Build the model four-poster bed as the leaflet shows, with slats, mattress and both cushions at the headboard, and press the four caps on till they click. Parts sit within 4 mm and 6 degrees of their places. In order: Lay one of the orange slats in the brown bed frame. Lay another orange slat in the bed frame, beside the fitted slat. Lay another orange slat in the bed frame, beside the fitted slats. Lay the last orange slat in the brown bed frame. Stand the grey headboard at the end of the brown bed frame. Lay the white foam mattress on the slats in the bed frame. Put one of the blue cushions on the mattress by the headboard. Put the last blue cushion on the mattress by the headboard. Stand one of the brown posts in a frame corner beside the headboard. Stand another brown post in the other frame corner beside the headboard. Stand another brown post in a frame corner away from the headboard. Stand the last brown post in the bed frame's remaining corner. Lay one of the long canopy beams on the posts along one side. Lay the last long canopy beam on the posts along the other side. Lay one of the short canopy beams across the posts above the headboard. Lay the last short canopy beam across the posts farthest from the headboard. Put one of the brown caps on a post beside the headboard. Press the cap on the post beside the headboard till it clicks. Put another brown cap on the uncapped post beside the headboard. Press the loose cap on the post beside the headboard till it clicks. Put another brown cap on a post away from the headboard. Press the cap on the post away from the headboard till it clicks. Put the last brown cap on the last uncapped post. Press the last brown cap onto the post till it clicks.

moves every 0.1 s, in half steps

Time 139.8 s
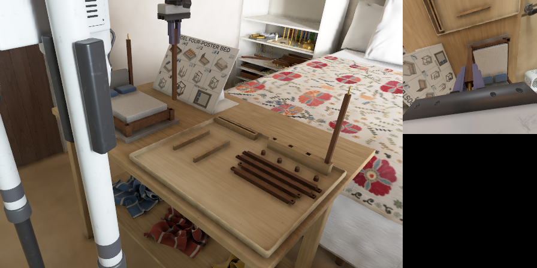C529 R475561526500600499431500428013e398521481

R486544509
R500530500
R500516500
R500508500
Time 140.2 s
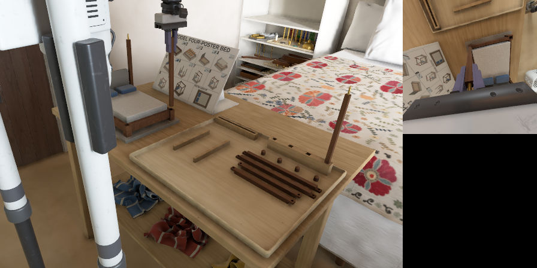C529 R473568527500600500431500428013e396524481

hold
hold
hold
R500508498
R498516496
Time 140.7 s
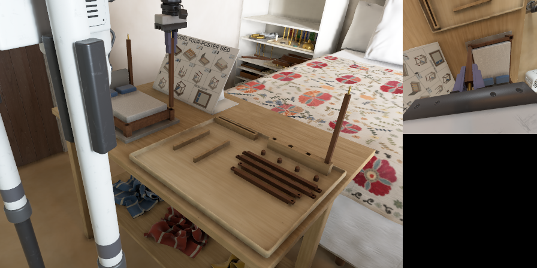C529 R473569527500600500431500428013e396524481

R498520496
R498516498
hold
R500502500
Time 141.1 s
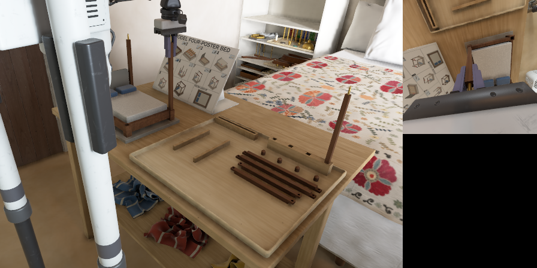C529 R473572526500600500431500428013e395526481

R500500500
hold
R500502500
R500516500
R500530500
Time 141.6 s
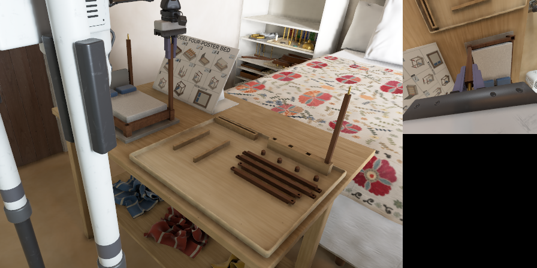C529 R473573526500600500431500428013e395527481

R500538500
R502538500
R502530500
R500522500
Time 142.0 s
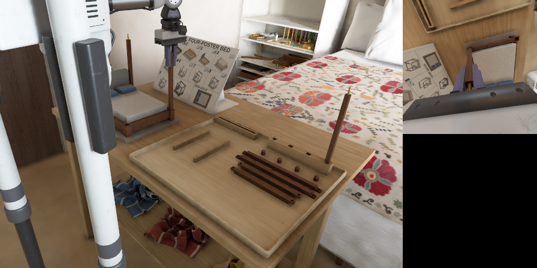C529 R473581526500600500431500428013e395530482

hold
hold
hold
R502500500500500502521
hold
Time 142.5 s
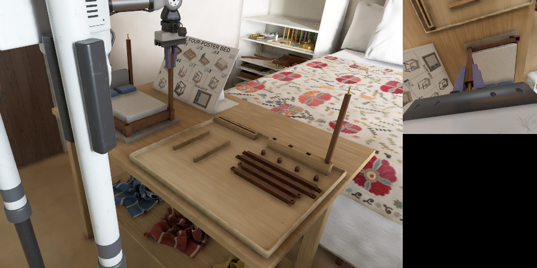C529 R473582526500600500431500428013e395531482

hold
hold
hold
hold
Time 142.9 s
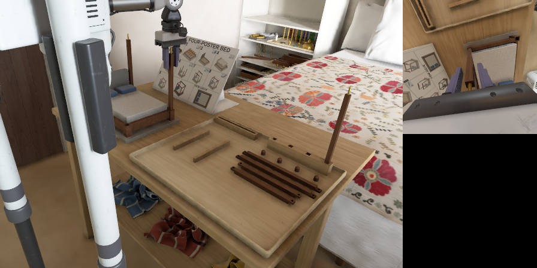C529 R473582526499600500431499428034e395530482

hold
hold
hold
R500474500
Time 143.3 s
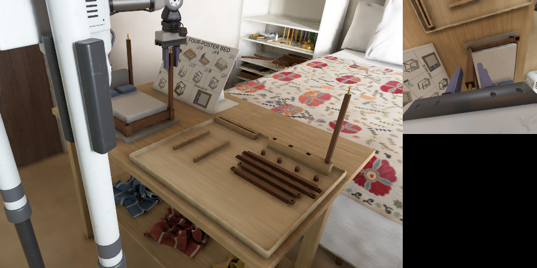C529 R473582526499600500431499428034e395530482

R500444500
R504412496
R515404489
R546428471
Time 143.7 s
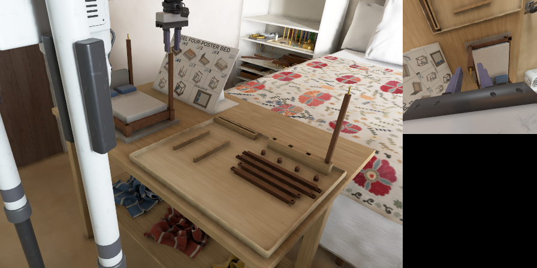C529 R475565525499600500431499427034e397523481

R578464454
R601490440
R609500436
R610504432
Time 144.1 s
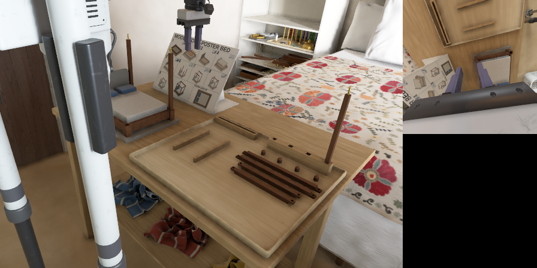C529 R493562515499600500431499427034e409518485

R610504432
R611502434500500498500
R613502434
R610502432
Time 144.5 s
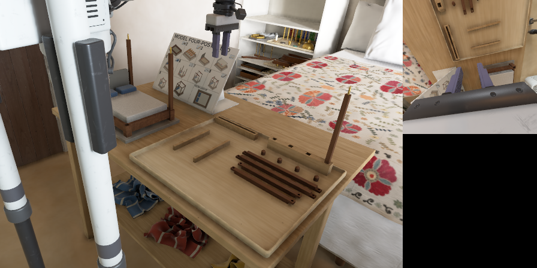C529 R516563501499600500431499427034e428516488

R610502432
R611502434
R613502434
R611502434
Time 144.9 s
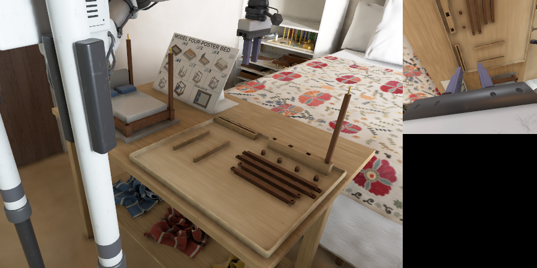C529 R542563485499600500431499427034e450515487

R611502434
R611502434
R610502432
R610502432
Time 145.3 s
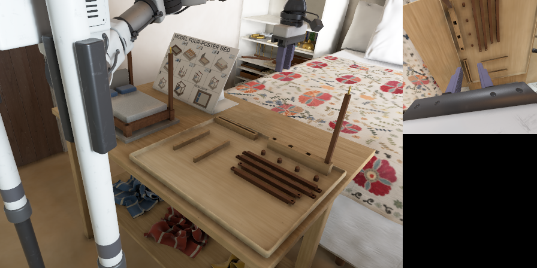C529 R565564471498600500431499427034e473516481

R611502434
R613502436
R611502434
R609502436
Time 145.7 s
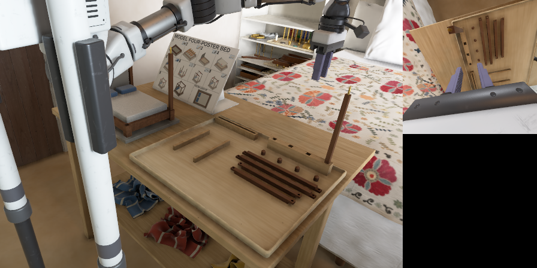C529 R588564457498600500431499427034e496519466

R601502440
R578502454
R552502471
R529502486
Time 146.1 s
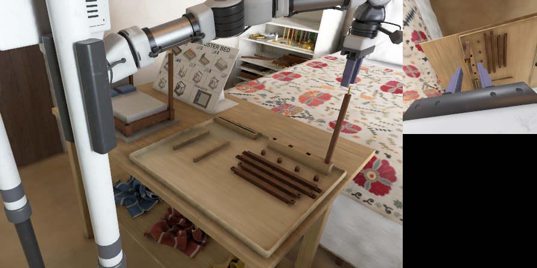C529 R602564449499600500431499427034e513523446

R516500493
hold
hold
hold
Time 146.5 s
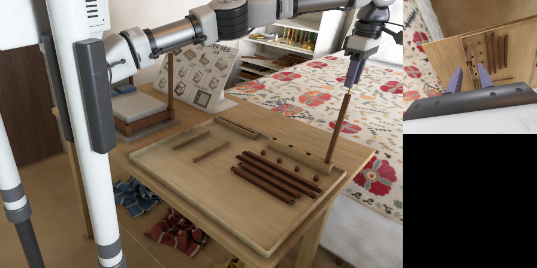C529 R603564448499600500431500427034e515523442

R500520502
R502542502
R502564502
R500570500
